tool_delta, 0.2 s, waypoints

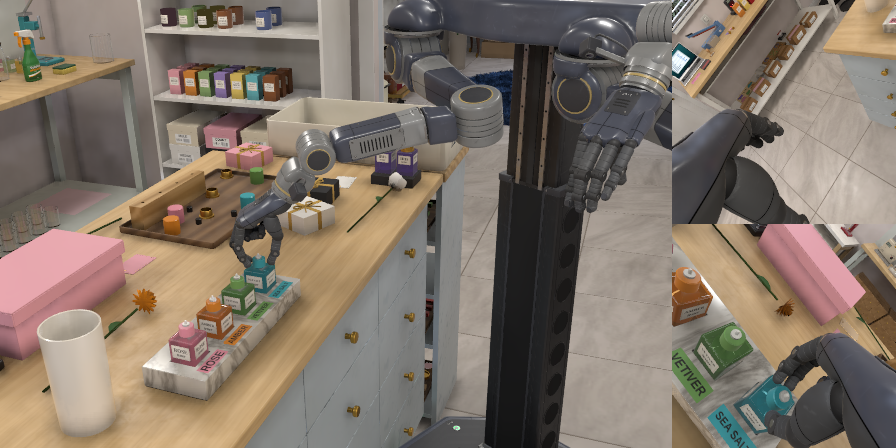R -167 636 1286, -1 100 0, -100 -1 1, 28, tips 15 25 124, 23 69 126, 6 68 125, -10 41 63, -22 39 58. L 350 387 972, 0 100 0, 75 0 66, 96, tips 15 12 123, 21 -106 124, 4 -106 125, -13 -107 122, -28 -104 102. Base. Camera 737, -1 40 91, 100 3 0

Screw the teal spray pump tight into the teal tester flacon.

R500501499499501436499t500500500i500499500m500500500r500500502l500500500 L500500500500500500500 B500500500
